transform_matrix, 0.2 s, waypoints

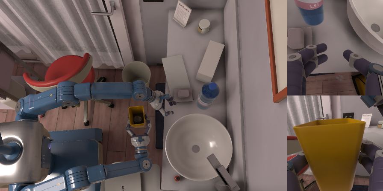R 654 139 82, -3 100 1, 100 3 -1, 63, tips 0 -43 145, 12 37 146, -12 36 146. L 830 177 105, 64 -21 -74, -20 -97 10, 30, tips 0 24 145, 12 -23 147, -12 -22 147. Camera 746 -169 1416, -4 31 -95, 100 -6 -6
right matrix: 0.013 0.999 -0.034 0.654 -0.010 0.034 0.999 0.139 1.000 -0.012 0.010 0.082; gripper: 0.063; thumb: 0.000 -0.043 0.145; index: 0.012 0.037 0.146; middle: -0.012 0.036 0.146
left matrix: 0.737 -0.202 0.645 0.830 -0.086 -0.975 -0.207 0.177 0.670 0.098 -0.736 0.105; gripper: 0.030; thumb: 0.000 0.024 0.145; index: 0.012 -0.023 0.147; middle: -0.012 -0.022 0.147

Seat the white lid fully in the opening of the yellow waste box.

right matrix: 0.012 0.999 -0.037 0.654 -0.012 0.038 0.999 0.139 1.000 -0.011 0.012 0.082; gripper: 0.048; thumb: 0.000 -0.013 0.139; index: 0.012 0.013 0.141; middle: -0.012 0.012 0.141
left matrix: 0.711 -0.255 0.655 0.848 -0.114 -0.962 -0.250 0.181 0.694 0.103 -0.713 0.066; gripper: 0.029; thumb: 0.000 0.024 0.146
